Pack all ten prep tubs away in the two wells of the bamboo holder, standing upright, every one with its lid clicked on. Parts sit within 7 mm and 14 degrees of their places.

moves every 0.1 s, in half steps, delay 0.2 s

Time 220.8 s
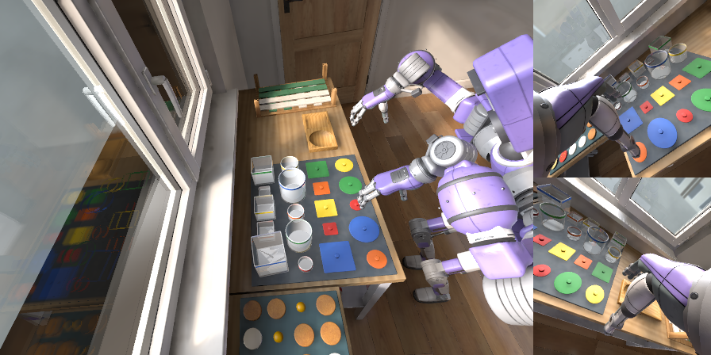C551 R577669445500600500400500507096t515488623i521606624m504606625r487607622e640656498 L563663355500600500600500494096t515512623i521394624m504394625r487393622e599636281

hold
B504502502
B513509507
B525518514
B535525520
B542530524
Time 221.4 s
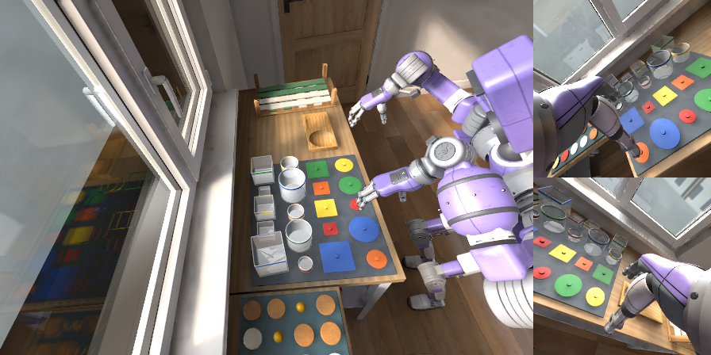C551 R573669443500600500400500505096t515488623i521606624m504606625r487607622e637656496 L561663352499600500600501495096t515512623i521394624m504394625r487393622e597636279

B544532525
B541530523
B536525520
B525517514
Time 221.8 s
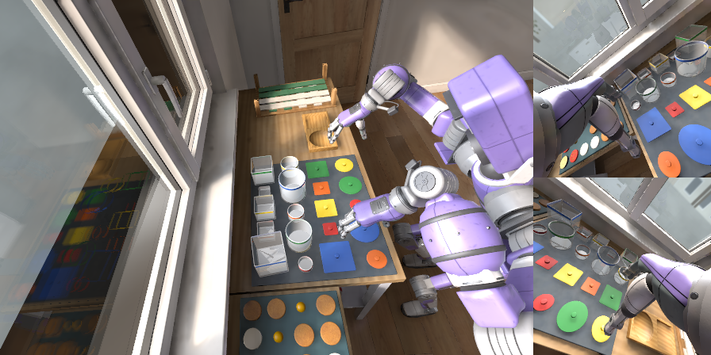C551 R547669420500600500400500498096t515488623i521606624m504606625r487607622e606656478 L542663329500600500600500503096t515512623i521394624m504394625r487393622e584636259

B512508507
hold
hold
hold
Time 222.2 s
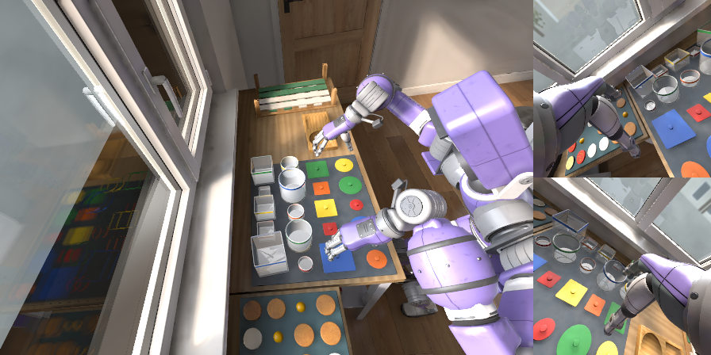C551 R538669412500600500400500495096t515488623i521606624m504606625r487607622e596656471 L535663321500600500600500505096t515512623i521394624m504394625r487393622e580636252

hold
hold
hold
hold
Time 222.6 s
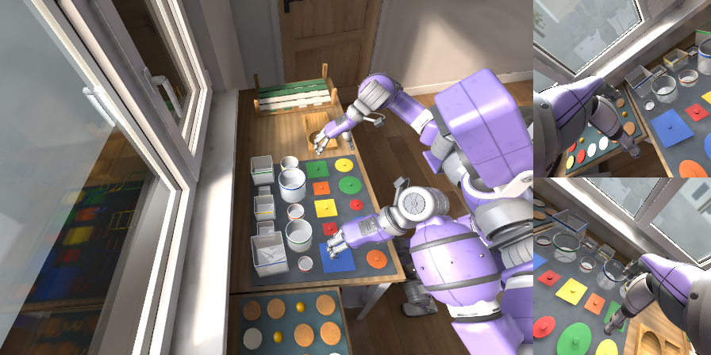C551 R539669413500600500400500495096t515488623i521606624m504606625r487607622e596656472 L536663321500600500600500505096t515512623i521394624m504394625r487393622e580636252

Rt500498500i500503499m500501500
Rt500492496i500510495m500506497r500503499
Rt499485492i500517490m500512493r500509495
Rt501481487i500520485m500520486r500516490
Rt501484487m500514489r500517488
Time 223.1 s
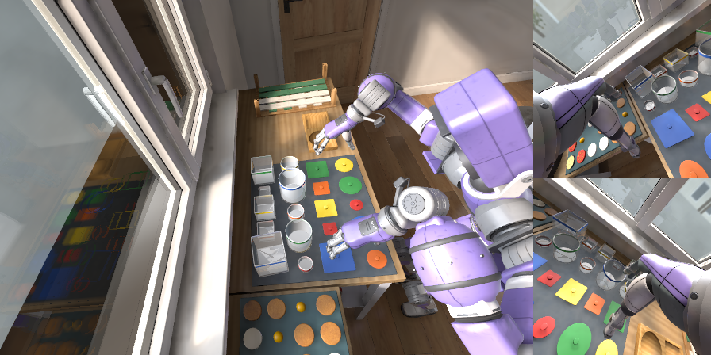C551 R539669413500600500400500495096t515480619i521613621m504612622r487610620e596656472 L536663321500600500600500505096t515512623i521394624m504394625r487393622e580636252

Rt502490491i500510490m500511491
Rt499496496i500504495m500506495r500507493
Rr500505495
Rt499501500i500497502m500498501r500499501
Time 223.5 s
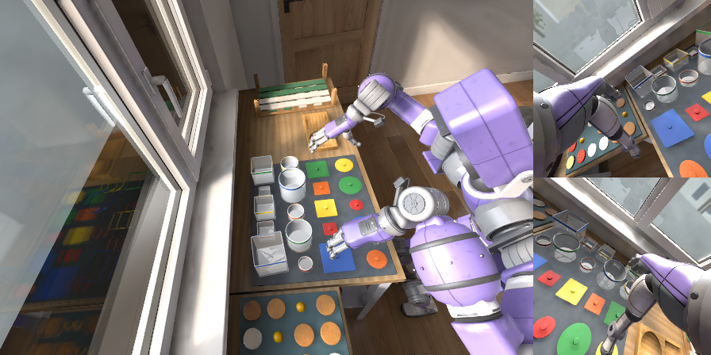C551 R539669413500600500400500495096t516464607i521630607m504629609r487627608e596656472 L536663321500600500600500505096t515512623i521394624m504394625r487393622e580636252

R498500498t500506506i500492507m500492507r500491508 L503498496
R495502493t500512510i500489510m500488510r500489509 L504496489
R485506481500500502500i500492506m500493506r500494504 L510490478
R474510467500498502500t500507505i500494504m500494504r500496502 L517484466
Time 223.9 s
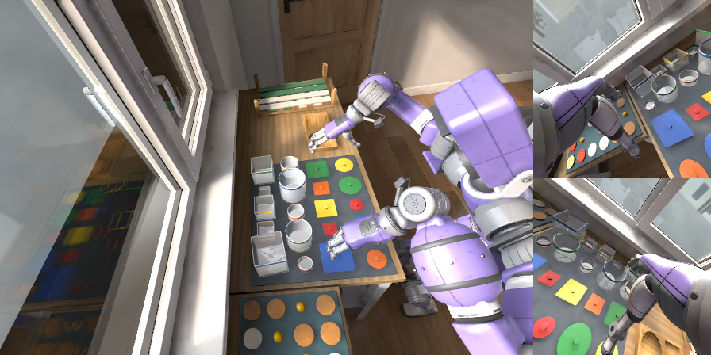C551 R539669412500600500400500495096t515467610i521625612m504625613r487623611e596656472 L536663321500600500600500505096t515512623i521394624m504394625r487393622e580636252

R457516445499498504500t500501500i500496502m500498500 L521478453
R442520428499498504500t500493494i500500501m500499500r500501500 L525472444
R431524414499496506500t500498498i500500501m500499500r500500501 L529470434
R424526406499496506500t500501501 L531468431
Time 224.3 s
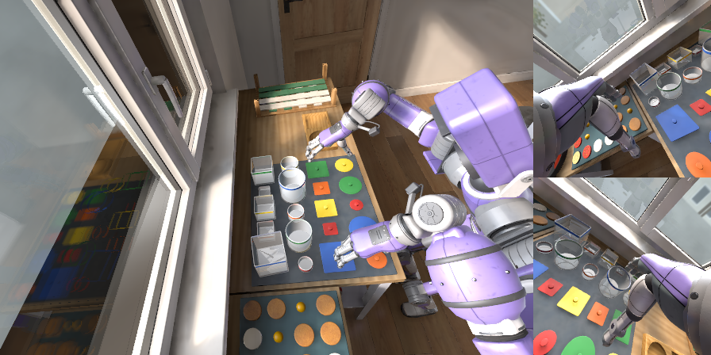C551 R530672401498600500400498494096t515474615i521617617m504618618r487618614e584658465 L541658311500600500600500505096t515512623i521394624m504394625r487393622e588637245

R423528402500496508500t500503502i500499500 L534466427
R421530400500496508500t500503502i500499500m500501500 L534464427e562506465
R419530399499496508500m500500501 L534466429
R421528402499498508500 L531470435
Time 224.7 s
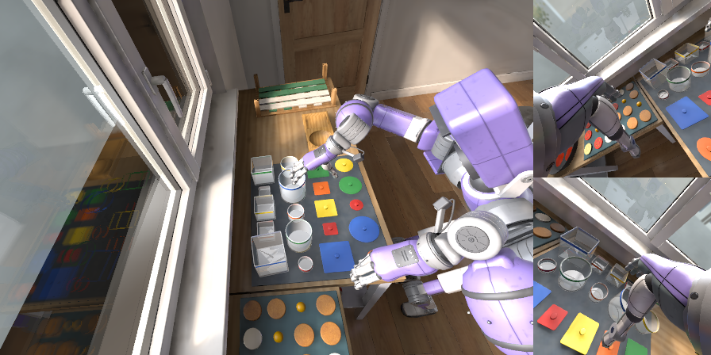C551 R514678381494600499401494491096t515475616i521617618m504617618r487618615e566660449 L548651296499600500600500505096t515512623i521394624m504394625r487393622e600639236

R421528402499496508500 L525474444
R419528401499496508500 L521476453
R421528402498496510500 L517484466
R421530402498496510500 L510490478
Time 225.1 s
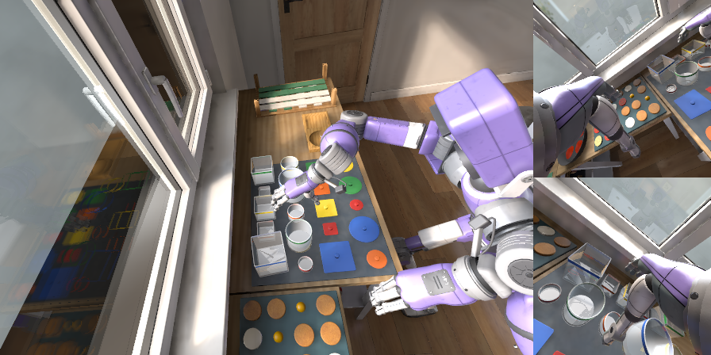C551 R499683363491600499401490488096t515477617i521617618m504617619r487618615e557662435 L553646285500600500600500505096t515512623i521394624m504394625r487393622e607641233

R424530406499496508500 L504496489
R432530418499498508500 L501498496
R446526433
R460522454499498506500
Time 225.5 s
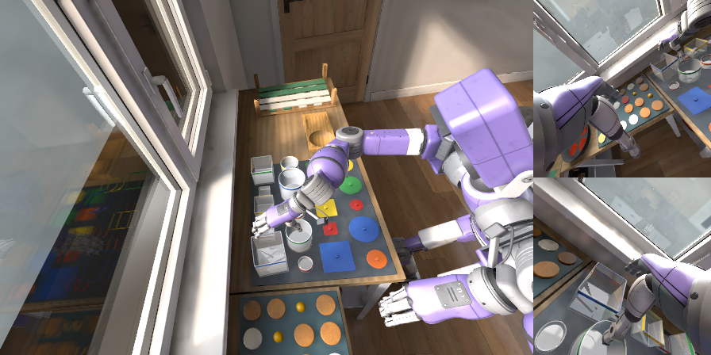C551 R483689343486599498402486486096t515477617i521617618m504617619r487618615e551663414 L555644281500600500600500505096t515512623i521394624m504394625r487393622e611642231

R473516472
R486510487
R494504497
R498502500
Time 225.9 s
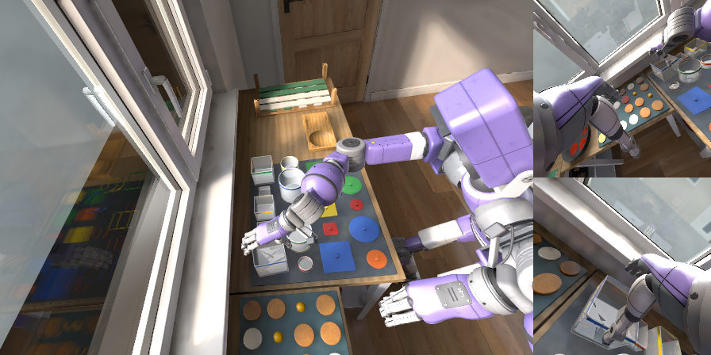C551 R475694333483599498403483485096t515477617i521617618m504617619r487618615e550664400 L555644281500600500600500505096t515512623i521394624m504394625r487393622e611642231

hold
hold
R500510500
R500522502
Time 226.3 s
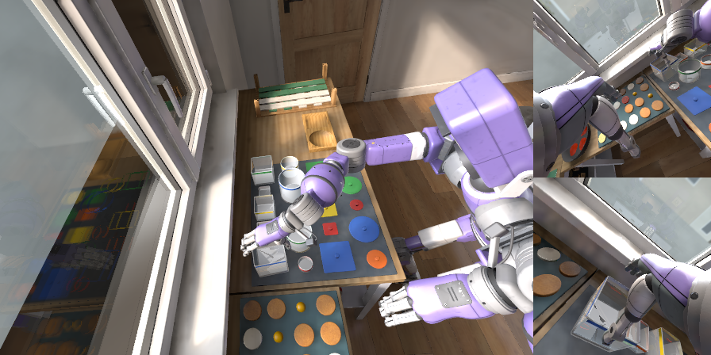C551 R475694333483598497403483485096t515477617i521617618m504617619r487618615e550664400 L555644281500600500600500505096t515512623i521394624m504394625r487393622e611642231

R500534502
R500540502
R500536500
R502532500
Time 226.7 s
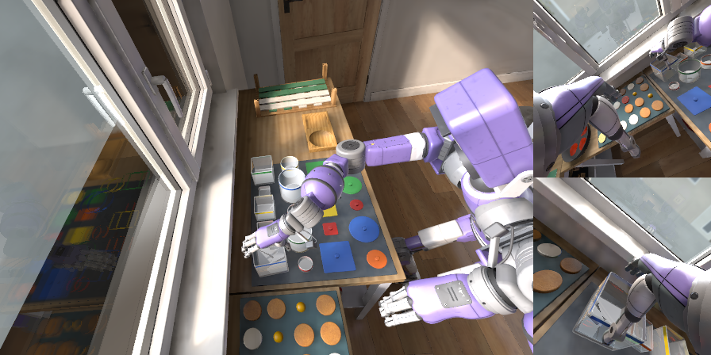C551 R475700334483598497403483485096t515477617i521617618m504617619r487618615e550667400 L555644281500600500600500505096t515512623i521394624m504394625r487393622e611642231

R502522500
R500512500
R498506500
hold
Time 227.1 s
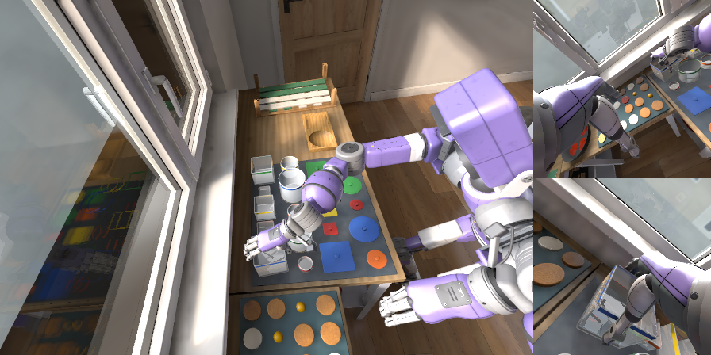C551 R475705334483598497403483485096t515476617i521617618m504617619r487618615e550670401 L555644281500600500600500505096t515512623i521394624m504394625r487393622e611642231

hold
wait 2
Rt495502501m500494502r499493503
Rt496510505m500492502
Rt496509504m500492502r499493503
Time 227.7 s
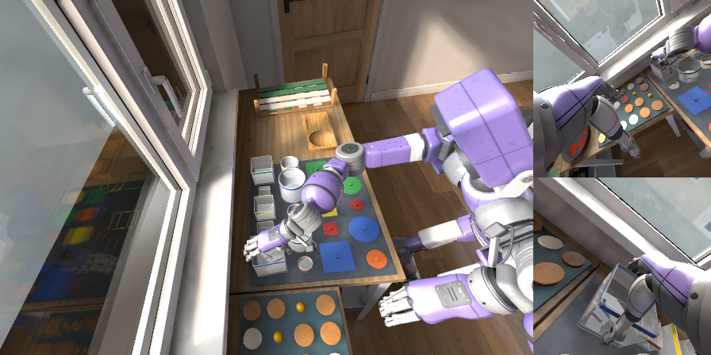C551 R475706334483599497403483485096t515477617i521617618m504617619r487618615e550670401 L555644281500600500600500505096t515512623i521394624m504394625r487393622e611642231

Rt495508503m500493502r500492502
Rt494506501m500493501r500492502
Rt493505500m500493501r500492502
Rt493505500r501492502
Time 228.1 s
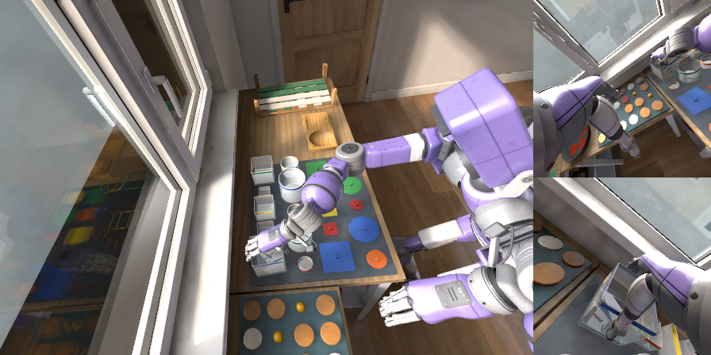C551 R475705333483598497403483485096t509483620i521617618m504609621r486610618e550670401 L555644281500600500600500505096t515512623i521394624m504394625r487393622e611642231

Rt496504501
Rt499504501r501492502
Rt501505502r502492502
hold
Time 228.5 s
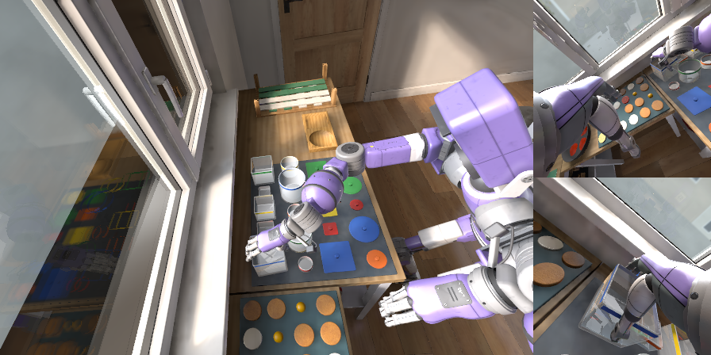C551 R475705334483598497403482485096t503483619i521617618m504607622r486607619e550670401 L555644281500600500600500505096t515512623i521394624m504394625r487393622e611642231

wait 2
R500498500
R500492500
R500484500
R500476500
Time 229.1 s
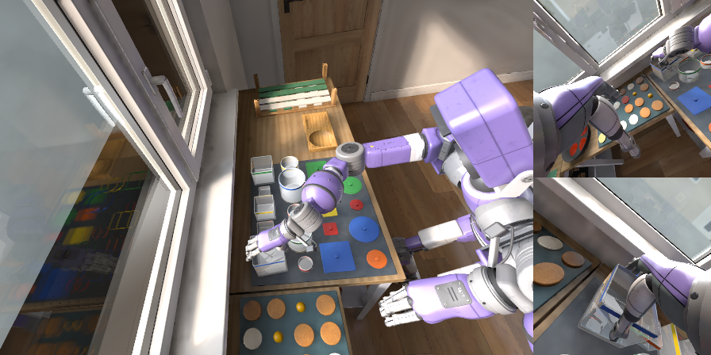C551 R475705334483598497403483485096t505484619i521617618m504607622r487607619e550670401 L555644281500600500600500505096t515512623i521394624m504394625r487393622e611642231

R500474500
R500472500
R500478500
R500484500
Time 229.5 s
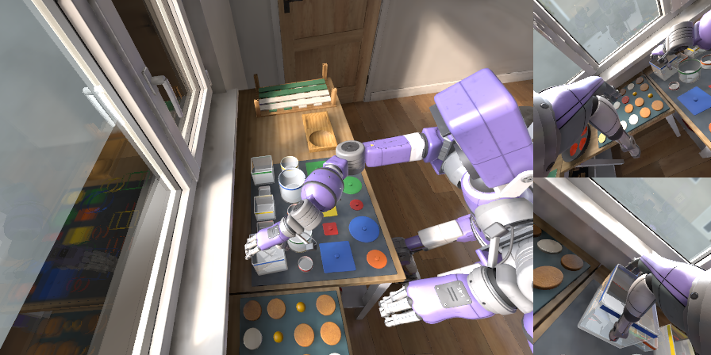C551 R475701334483598497403483485096t505484620i521617618m504607622r487607619e550667401 L555644281500600500600500505096t515512623i521394624m504394625r487393622e611642231

hold
hold
hold
R500494500
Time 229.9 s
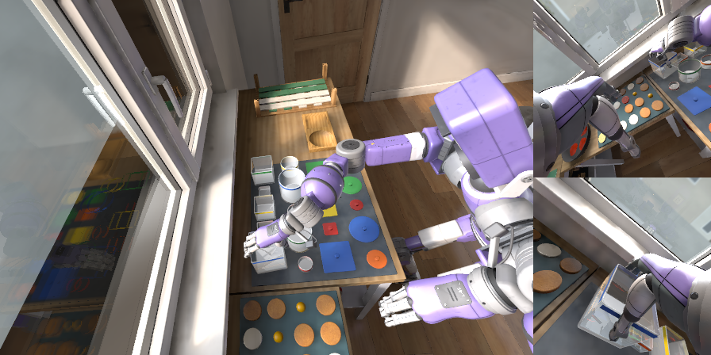C551 R475698334483599497403483485096t505484620i521617618m504607622r487607619e550666401 L555644281500600500600500505096t515512623i521394624m504394625r487393622e611642231

R500488500
R502472500
R502456502
R504436511500502500500
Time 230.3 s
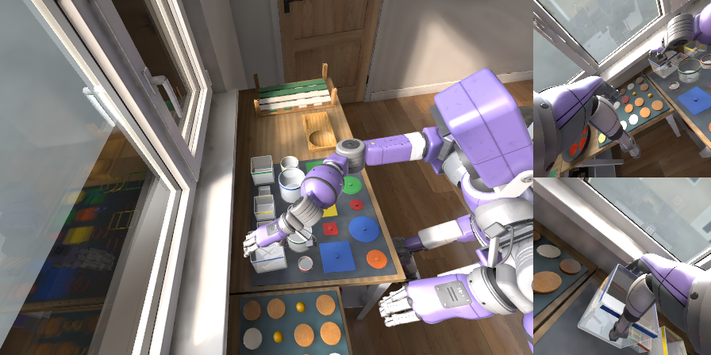C551 R475695334483598497403483485096t505484620i521617618m504607622r487607619e550665400 L555644281500600500600500505096t515512623i521394624m504394625r487393622e611642231

R508424524500506500500
R514426543502512498500
R519434563502516498500
R524448586502522498500
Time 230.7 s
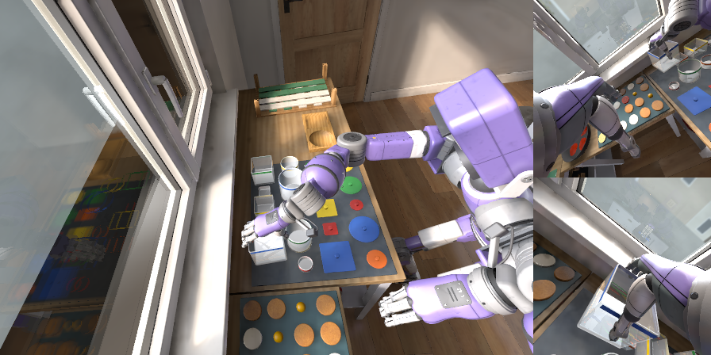C551 R476681339483599498402483489096t506484620i521617618m504607622r487607619e550657403 L555644281500600500600500505096t515512623i521394624m504394625r487393622e611642231

R531464606502528498500e509492571
R535478617502530498500
R536484621503530496500
R536486623505532497500
